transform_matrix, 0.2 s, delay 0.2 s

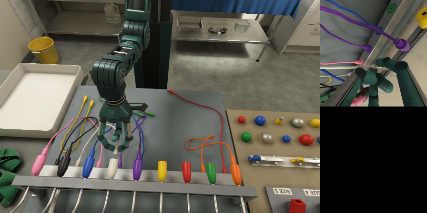R 615 -62 996, 61 0 -79, 79 0 61, 21, tips 0 29 106, 12 7 150, -11 7 149. Base. Camera 860 67 1526, -61 0 -79, -3 100 3
matrix: 0.005 0.790 0.613 0.615 1.000 -0.004 -0.003 -0.062 0.000 0.613 -0.790 0.996; gripper: 0.021; thumb: 0.000 0.029 0.106; index: 0.012 0.007 0.150; middle: -0.011 0.007 0.149
base: 0.000 0.000 0.000

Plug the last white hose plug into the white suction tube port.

matrix: 0.013 0.795 0.607 0.622 1.000 -0.011 -0.007 -0.063 0.001 0.607 -0.795 0.996; gripper: 0.006; index: -0.009 -0.005 0.135; middle: 0.009 -0.005 0.135
